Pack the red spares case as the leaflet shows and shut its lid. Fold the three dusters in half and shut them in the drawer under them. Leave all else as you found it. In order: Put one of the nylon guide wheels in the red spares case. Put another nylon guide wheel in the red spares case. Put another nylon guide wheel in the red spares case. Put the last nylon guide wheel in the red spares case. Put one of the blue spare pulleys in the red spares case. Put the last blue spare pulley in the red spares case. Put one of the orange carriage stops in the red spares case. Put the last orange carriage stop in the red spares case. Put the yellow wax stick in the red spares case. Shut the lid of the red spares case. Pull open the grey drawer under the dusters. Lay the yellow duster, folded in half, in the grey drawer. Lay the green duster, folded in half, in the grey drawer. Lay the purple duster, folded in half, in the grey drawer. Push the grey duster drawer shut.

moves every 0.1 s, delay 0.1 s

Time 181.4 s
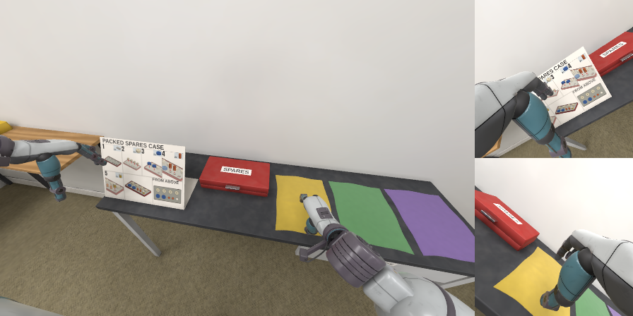C542 R564646327508591540504460591056t521506653i522610654m509554592e637626196 L376600334501600501482501402119t521513652i530370654m506370654e341611220 E510542

R515500494502507504500
R511500496501505503500
R506500498501503501500
hold
hold
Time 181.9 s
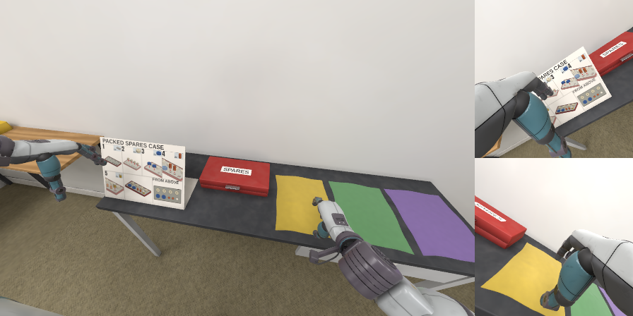C542 R570646324507591542516458589056t521506653i522610654m509554592e637625190 L376600334501600501482501402119t521513652i530370654m506370654e341611220 E510542

hold
Rt500498501i500503501m499500506
Rt500492501i503509501m498504525
Rt500486500i506515500m497529550
Rt500484498i507514499m498567553
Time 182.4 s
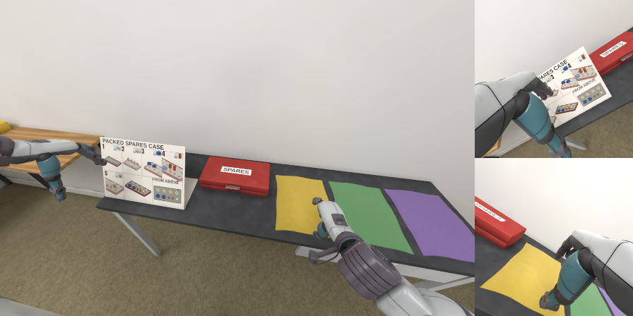C542 R570646324507591542516458589072t521497654i525621655m507559621e637625190 L376600334501600501482501402119t521513652i530370654m506370654e341611220 E510542

Ri505509498m499563534
Rm500542510
Rm500520500
hold
hold
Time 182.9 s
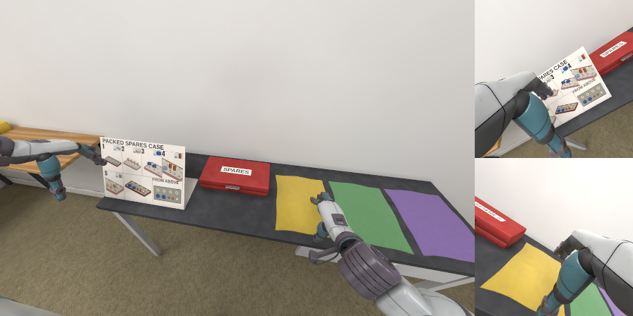C542 R570646324507591542516458589119t521487652i529625655m506629655e637625190 L376600334501600501482501402119t521513652i530370654m506370654e341611220 E510542

B499499500
B497495500
B495491500
B493486500
B490482500
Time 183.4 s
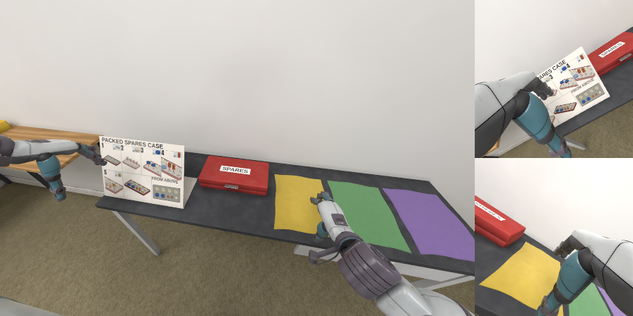C542 R570645324507591542515458589119t521487652i529625655m506630654e638625190 L376600334501600501482501402119t521513652i530370654m506370654e342611220 E510542

B488478500
B486475499
B484472499
B482469500
B481466500
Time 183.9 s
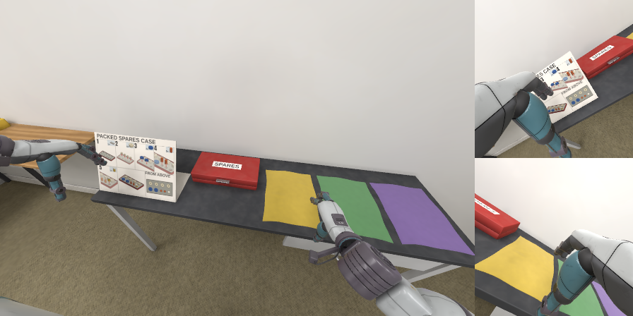C542 R570646324507591542515458589119t521487652i529625655m506630654e637625190 L376600334501600501482501402119t521513652i530370654m506370654e342611220 E510542

B481464499
B480463499
B479462500
B479462500
B479462499
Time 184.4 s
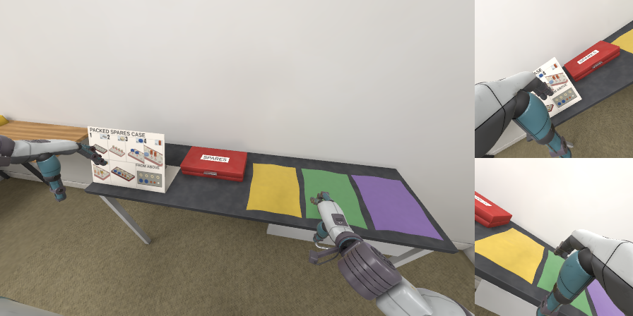C542 R570646324507591542516458589119t521487652i529625655m506630654e637625190 L376600334501600501482501402119t521513652i530370654m506370654e341611220 E510542

B479463499
B480464500
B481465500
B482467499
B483470499
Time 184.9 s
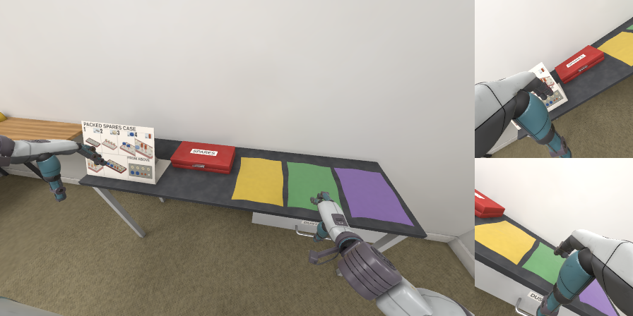C542 R570646324507591542516458589119t521487652i529625655m506630654e637625190 L376600334501600501482501402119t521513652i530370654m506370654e341611220 E510542

B485473500
B487477500
B489481500
B491484500
B494488500
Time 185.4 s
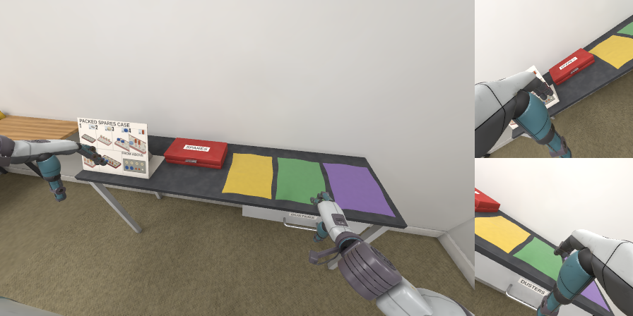C542 R570646324507591542516458589119t521487652i529625655m506630654e637625190 L376600334501600501482501402119t521513652i530370654m506370654e341611220 E510542

B496493500
hold
hold
hold
hold
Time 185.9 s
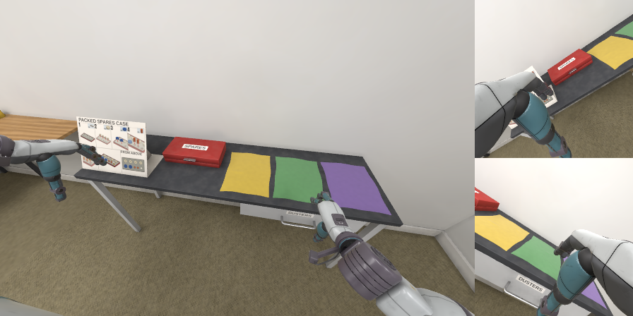C542 R570646324507591542515458589119t521487652i529625655m506630654e638625190 L376600334501600501482501402119t521513652i530370654m506370654e342611220 E510542

hold
hold
hold
hold
hold
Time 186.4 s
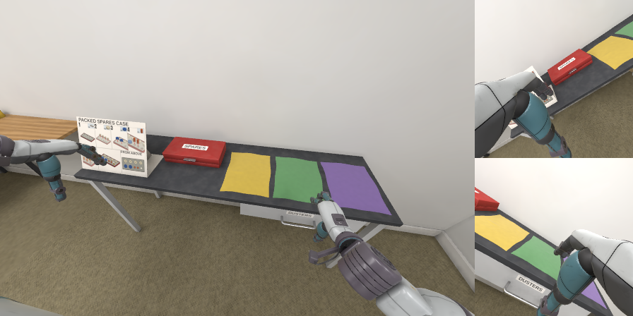C542 R570646324507591542516458589119t521487652i529625655m506630654e637625190 L376600334501600501482501402119t521513652i530370654m506370654e341611220 E510542

E488504
E462510
E433517
E415521
E419520
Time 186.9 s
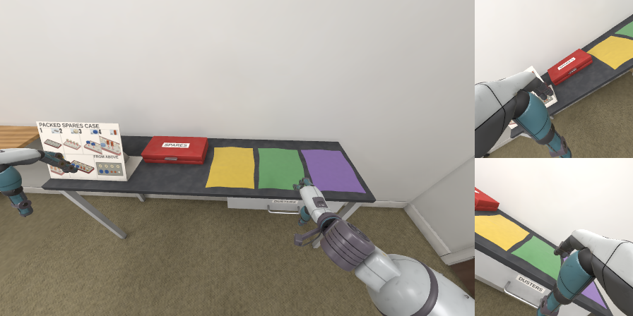C545 R547644338498591542495458590119t521487652i529625655m506630654e642624222 L356599305500600501505501400119t521513652i530370654m506370654e347609186 E497545

E444514
hold
hold
hold
hold
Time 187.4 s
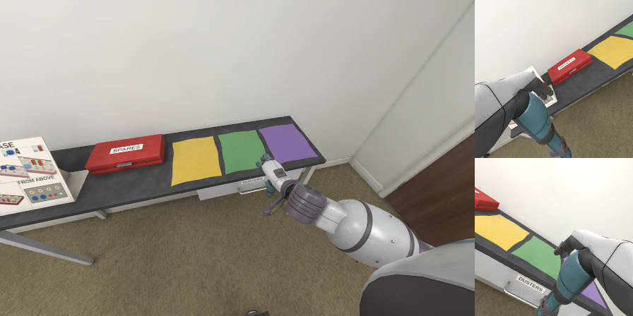C548 R525643346490591541478458588119t521487652i529625655m506630654e641623251 L343598276500600501524501403119t521513652i530370654m506370654e358608158 E486548

hold
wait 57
R500506501501500500500t500506501i500502499m500499500
R501512501503500501500t500509501i500499499m500495500
R502520501504500501500t500511501i500496499m500492500
R502526502505500501500t500511501i501495499m500490500
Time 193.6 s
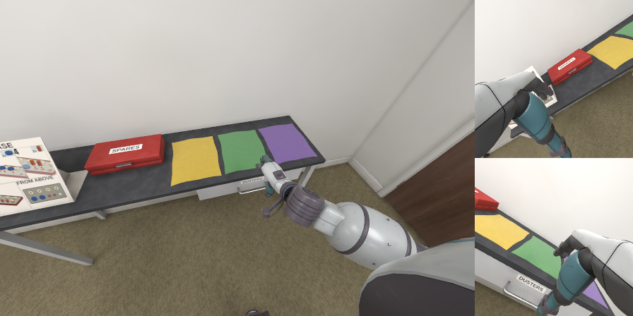C548 R525648347489589544478455586107t521495653i529621656m506625654e640624247 L343598276500600501524501403119t521513652i530370654m506370654e358608158 E486548

R502532503507500502500t500511500i501495498m500490500e494511474
R502537503508500502500t500511500i500494499m500489500e491514469
R502540502508500502500t500511500i500493500m500489500e486517466
R502540502508500502500t500511500i500491500m500489500e482519465
R503540503508500502500t500511500i500490500m500489500e478520464
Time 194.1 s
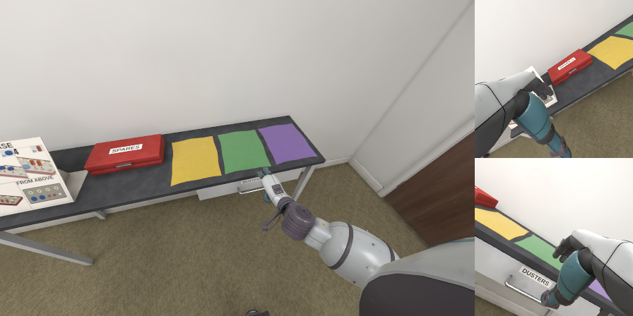C548 R526667349486582555480443580076t521512653i530609655m506608654e634632231 L343597276500600501524501403119t521513652i530370654m506370654e358608158 E486548

R502540504508500502500t500509500i500489500m500489500e474522466
R499538508506500502500t500508500i500489500m500489500e473521478
R498535514t500508500i500489500m500489500
R497528517t500508500i500489500m500489500
R497525515t500508500i500490500m500495500
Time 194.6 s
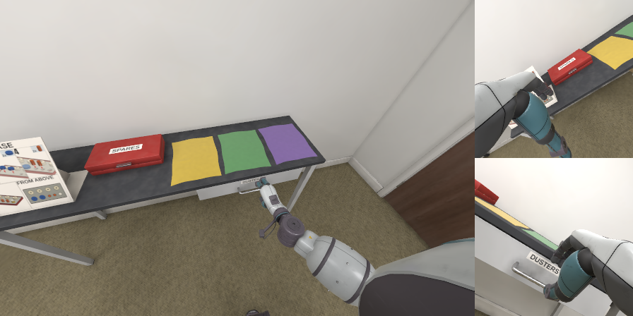C548 R526686355484577562481436574046t521526653i530592655m506591655e621642222 L343597276500600501524501403119t521513652i530370654m506370654e358608158 E486548

R497518511t500502500i500495500m500495500
R497512508t500503500i500496500m500497500
R499506504t500502499
Rt500501500e499500502
Rt500501500
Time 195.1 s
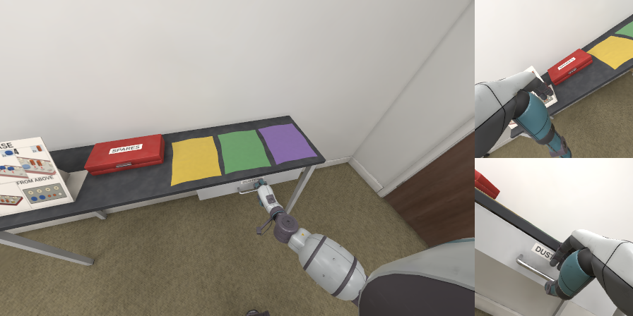C548 R525692358484577562481436575034t521531653i530585655m506586654e617646223 L343598276500600501524501403119t521513652i530370654m506370654e358608158 E486548

hold
R500501500
R499502502
R499504504
R498507506
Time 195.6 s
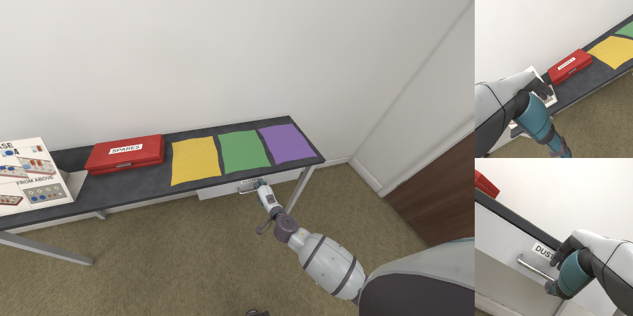C548 R524693359484577562481436575034t521531653i530585655m506586654e616646224 L343598276500600501524501403119t521513652i530370654m506370654e358608158 E486548

R498510508
R498511508e491506504
R499510508501501500500e492505504
R499508506e493504503
R498506505e494503502
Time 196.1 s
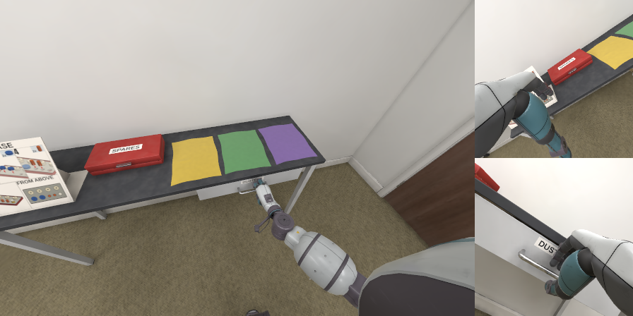C548 R523698363485576563482435574034t521531653i530585655m506586654e611649225 L343598276500600501524501403119t521513652i530370654m506370654e358608158 E486548

Re497502501
hold
hold
hold
Rt500503500i500496500m500497500
Rt500505500i500495500m500495500
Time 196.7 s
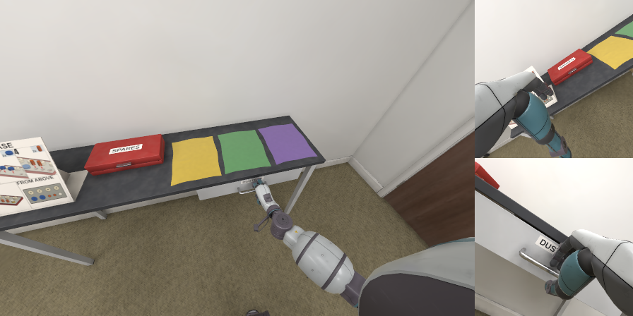C548 R523699364485576563482435574033t521532653i530584655m506585654e611649226 L343598276500600501524501403119t521513652i530370654m506370654e358608158 E486548

Ri500494500m500495500
Rt500504500i500494500m500495500
Rt500504500i500494500m500495500
Rt500504500i500494500m500495500
Rt500504500i500494500m500495500
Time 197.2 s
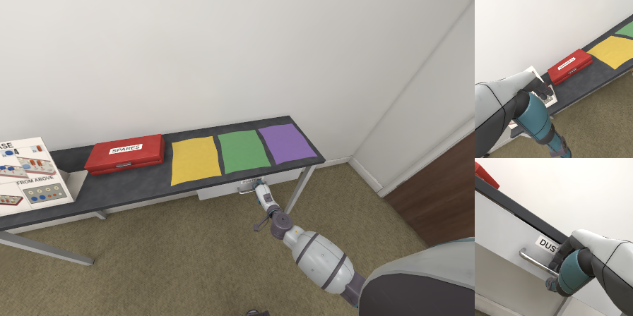C548 R523699364485576563482435574017t522539653i530575655m506577655e611649226 L343598276500600501524501403119t521513652i530370654m506370654e358608158 E486548

Rt500504500i500499500m500495500
Rt500504500i500500499m500500499
Rt500505500m500501499
Rt500505500
Rt500505500
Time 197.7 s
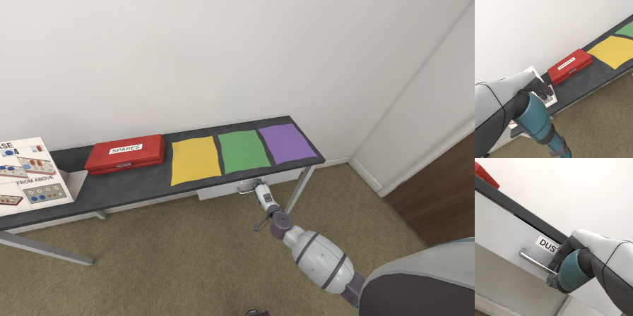C548 R523699364485576563482435574011t522545653i530576655m506576654e611649226 L343598276500600501524501403119t521513652i530370654m506370654e358608158 E486548

Rt499505500
Rt501510497i500492498m500496499
Rt502521491i499484494m500492497
Rt504530485i499478491m500489495
Rt504529486
Rt504530487i500479492m501489496
Rm501490496
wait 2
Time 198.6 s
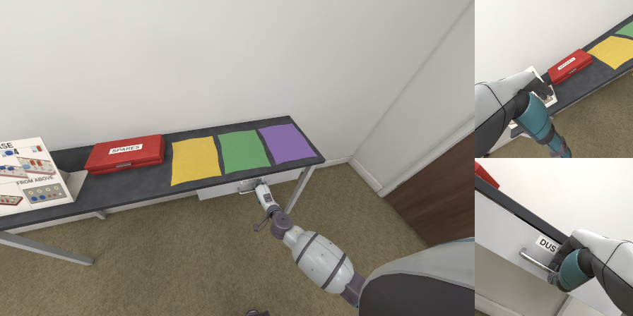C548 R523699364485576563482435574006t522548653i530574654m506575654e611649226 L343598276500600501524501403119t521513652i530370654m506370654e358608158 E486548

R501500498
R501500496
R502500494
R502499492
R503499489
R504500485
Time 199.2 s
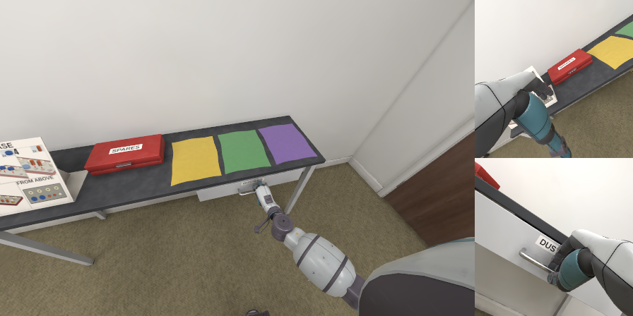C548 R524699361485576563482435574006t522548653i530574654m506575654e611649223 L343598276500600501524501403119t521513652i530370654m506370654e358608158 E486548

R505500481
R505499478
R506499476
R507500473
R507500471
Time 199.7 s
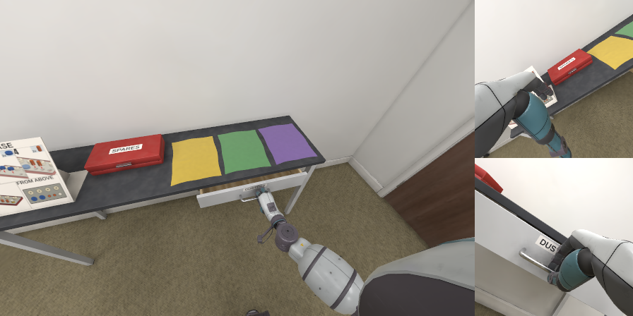C548 R527699350485576563482435574006t522548653i530574654m506575654e613647211 L343598276500600501524501403119t521513652i530370654m506370654e358608158 E486548

R507499470
R507499469
R507499469
R507499469
R507499469
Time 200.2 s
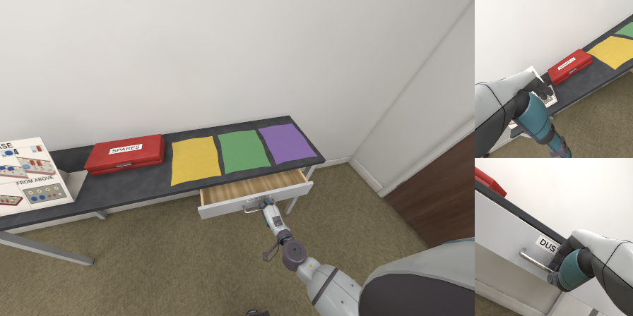C548 R531699334485576563482435574006t522548653i530574654m506575654e614642195 L343598276500600501524501403119t521513652i530370654m506370654e358608158 E486548

R507499469
R507499469
R507499471
R506499472
R505499475
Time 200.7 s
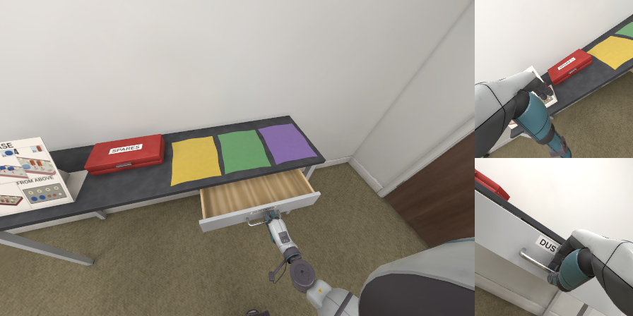C548 R535699319485576563482435574006t522548653i530574654m506575654e615634182 L343598276500600501524501403119t521513652i530370654m506370654e358608158 E486548

R505499478
R504499482
R503499486
R501499491
hold
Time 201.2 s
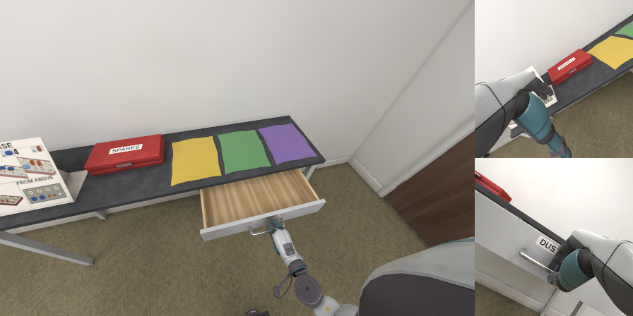C548 R537699311485576563482435574006t522548653i530574654m506575654e619629177 L343598276500600501524501403119t521513652i530370654m506370654e358608158 E486548

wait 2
R500499498
R500499496
R501499494
R501499493
R501499493
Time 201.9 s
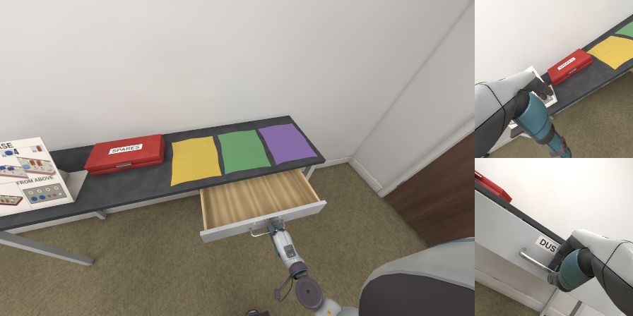C548 R537699309485576563482435574006t522548653i530574654m506575654e620628177 L343598276500600501524501403119t521513652i530370654m506370654e358608158 E486548

R501499493
R501499493
R501499493
R501499493
R501499493
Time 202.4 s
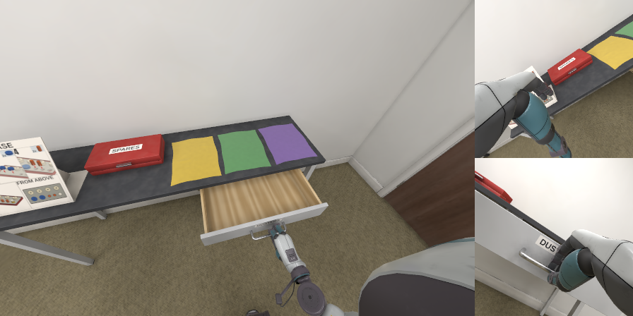C548 R538699306485576563482435574006t522548653i530574654m506575654e621626175 L343598276500600501524501403119t521513652i530370654m506370654e358608158 E486548

R501499494
R501499494
R501499493
R501499493
R501499493
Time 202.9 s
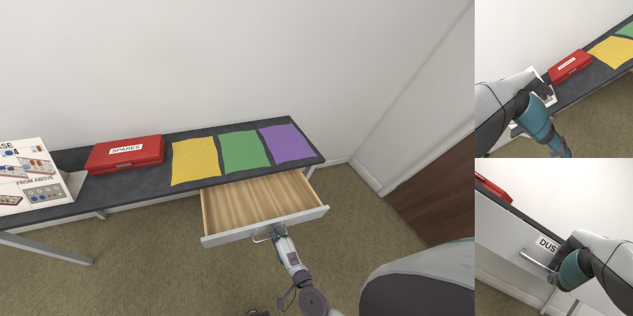C548 R539699303485576563482435574006t522548653i530574654m506575654e623624174 L343598276500600501524501403119t521513652i530370654m506370654e358608158 E486548

R501499493
R501499493
R501499493
R501499493
R501499493
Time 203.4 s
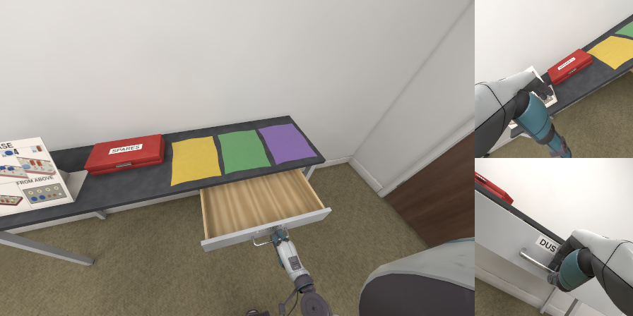C548 R539699300485576563482435574006t522548653i530574654m506575654e624622174 L343598276500600501524501403119t521513652i530370654m506370654e358608158 E486548

R501499493
R501499493
R501499494
R500499494
R501499493
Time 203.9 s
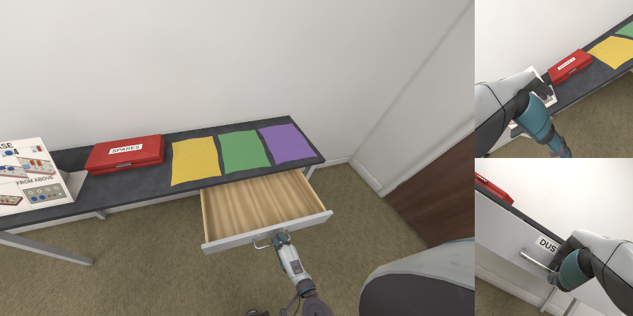C548 R540699297485576563482435574006t522548653i530574654m506575654e626620173 L343598276500600501524501403119t521513652i530370654m506370654e358608158 E486548

R501499493
R501499493
R501499493
R501499493
R501499493
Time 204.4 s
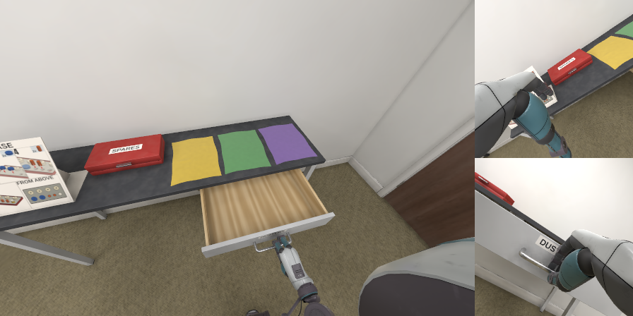C548 R541699294485576563482435574006t522548653i530574654m506575654e627618172 L343598276500600501524501403119t521513652i530370654m506370654e358608158 E486548

R501499493
R501499493
R501499493
R501499493
R501499493
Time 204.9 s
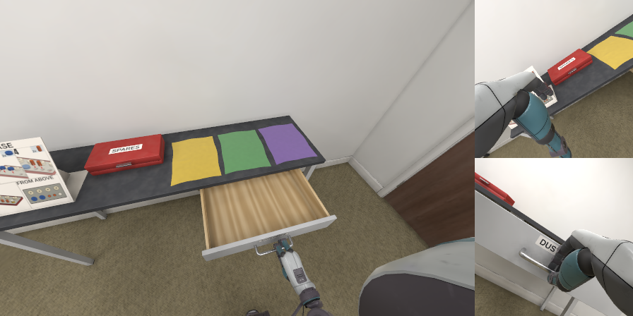C548 R542699291485576563482435574006t522548653i530574654m506575654e628616172 L343598276500600501524501403119t521513652i530370654m506370654e358608158 E486548

R500500500
R499499500
hold
hold
hold
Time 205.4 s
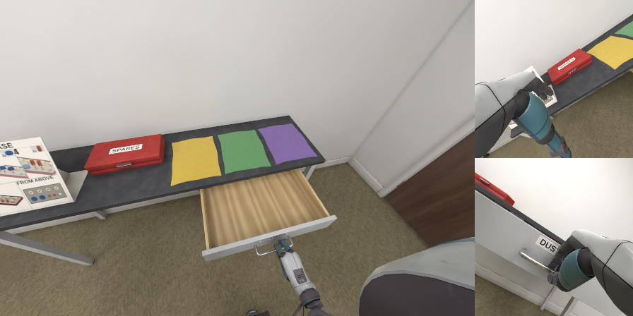C548 R541699291485576563482435574006t522548653i530574655m506575654e628616172 L343598276500600501524501403119t521513652i530370654m506370654e358608158 E486548

hold
Rt502521492i499485495m500493497
Rt501506498i500496499m500498499
Rt500499500i500501500m500501500
hold
Ri500501500m500501500
Rt500500499m500501500
Rt500497500i500503500m500503500
Rt500490500i500507500m500507500
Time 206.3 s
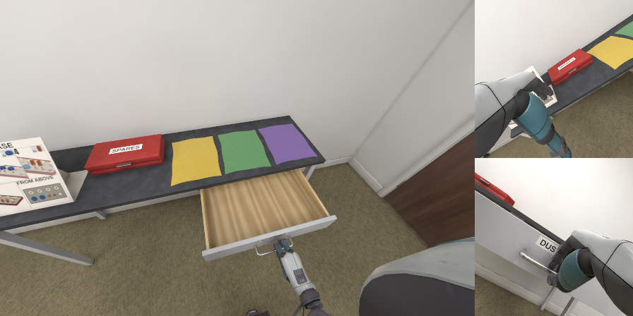C548 R541699291485576563482435574011t521546653i530576655m506577654e628616172 L343598276500600501524501403119t521513652i530370654m506370654e358608158 E486548

Rt500486500i500510499m500510500
Rt500489500i500506499m500507500
Ri500502500m500503500
Rm500499500
Rm500498500
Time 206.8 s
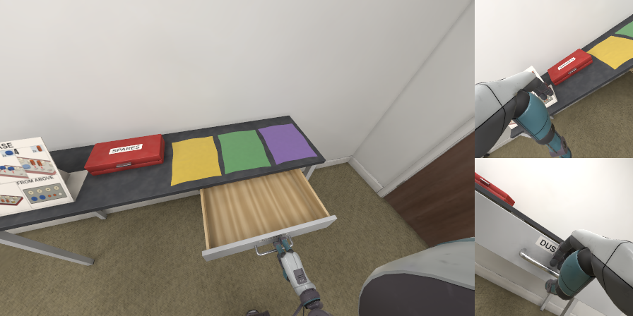C548 R541699291485576563482435574033t521532653i530585655m506586654e628616172 L343598276500600501524501403119t521513652i530370654m506370654e358608158 E486548

Rm500498500
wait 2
R501495496t500497500i500503500m500503500 L504502504t500498501i500502501m500502500
R502489492t500494500i500506500m500506500 L508504508t500495501i500505501m500506500
R503482489t500491500i500509500m500509500 L512507513500501500500t500492501i500508501m500509500
R504476488t500489500i500510500m500510500 L516509517500502500500t500490501i500509500m500510500
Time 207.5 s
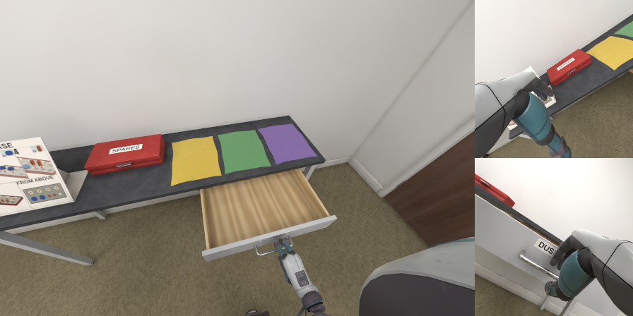C548 R542695288485576563482435574044t521526653i530590655m506590654e630612170 L346599280501600501524500403112t522508653i530376655m506376654e357608159 E486548

R504468492t500489500i500511500m500511500 L519512522t500490500i500510500m500510500
R503460498500499499500 L522514525500501500500t500489500i500510500m500511500
R503456502e505477486 L524514527501502500500t500489500i500510500m500511500
R502458504499500500500e503480486 L525514527501502500500t500489500i500511500m500511500
R496468513499500500500 L525514527501502500500t500499500i500499500m500501500
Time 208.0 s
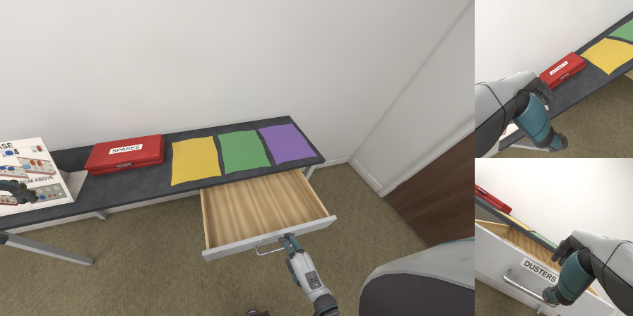C548 R544674287485577562481437575066t521515653i530601655m506601654e634600163 L358607293500600500521500402078t522491653i530393655m506393654e351603165 E486548

R489480524500499500500 L524514527501502500500t500492500i500504500m500502500
R484490534499499500500e495530521 L524514527501502500500t500501500i500501500m500502500
R481496538498498500500e501535538 L525515527501502500500t500497500i500504500m500505500
R479499540e505536548 L525514528501502500500t500498500i500504500m500505500
R480499540498498500500 L525513528501502499500t500488499i500507499
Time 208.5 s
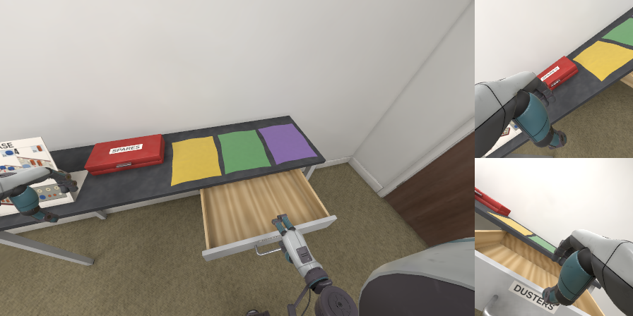C548 R535669304484579560479438576066t521515653i530601655m506601654e633614176 L371615307499600500517500402071t522488653i530396655m506397654e343595177 E486548

R480498540498498499500 L524514527501502499500t499500500i500500499m500501500
R480498539498498499500e504527558 L524514528501502499500t500499500i500502500m500501500
R479497538497498499500e503523561 L525514528501502500500t500504500i500499500
R478495538496498499500e501520563 L525514528501502500500t500501500
R476491537494497499500 L525514528501502499500
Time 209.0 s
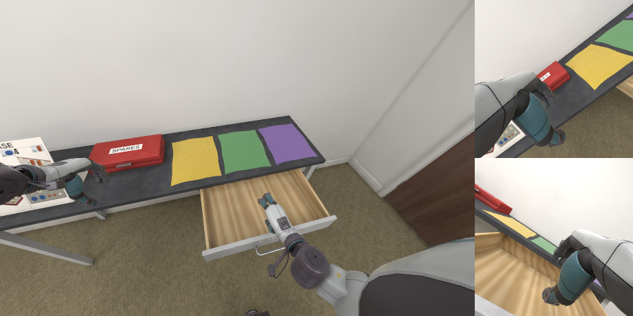C548 R524667325484582555475443578066t521515653i530601655m506601654e634629208 L384622322499600500514500401065t521485653i530399654m506399655e342600195 E486548

R474490535492497498500 L525515527501502499500
R473488535492497498500 L525513527501502500500
R473488535492497498500 L524514526501502500500
R473487535492497498500e483510565 L521515528501502500500
R473487535492497498500 L518515529500502500500
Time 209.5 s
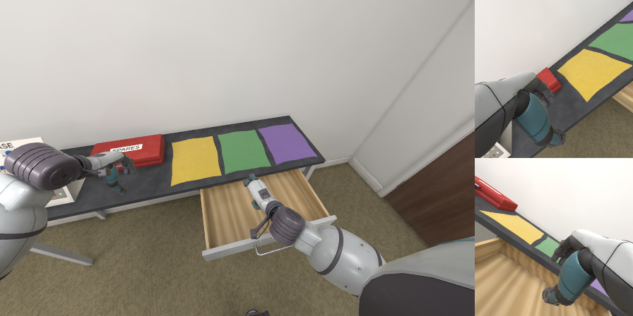C548 R509662343486590542469455584066t521515653i530601655m506601654e627638243 L397631336500600500511500401066t521485653i530399654m506399655e351614214 E486548

R473488535491497498500 L514516531500502500500
R472489535491497498500 L511516533501502500500
R473494535493497497500 L510517533501502500500
R473498536494497497500 L510517533501502500500
R473501536494497498500e468501543 L510517533501502500500
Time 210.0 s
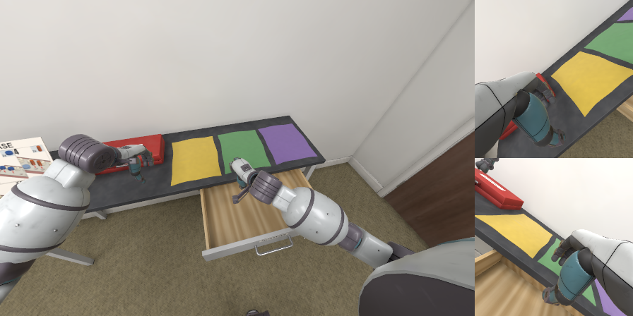C548 R495659362489595528463470588066t521515653i530601655m506601654e610642270 L404640354500600499507499400066t521485653i530399654m506399655e360622230 E486548

R473502536494498498500e468499542 L510517533501502500500
R472503536494498498500e467498539 L511518533501502500500
R472503536494498498500 L510518532
R473502536494498498500 L510516533502502500500
R473503535495498498500 L510517532501502500500
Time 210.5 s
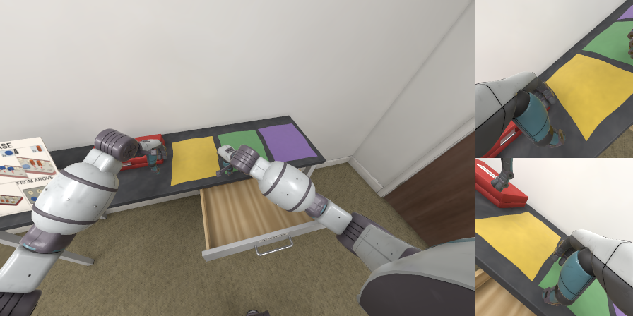C548 R480660381493598516458483589066t521515653i530601655m506601654e591640292 L409649371500600499503499400066t521485653i530399654m506399655e369626244 E486548

R473503536495497498500 L510517533501502500500
R473504536494497497500 L510518533501502500500
R473503536494498497500 L510517533
R473503535495498498500 L509517532501502500500
R476503531496498498500e468485525 L508515529
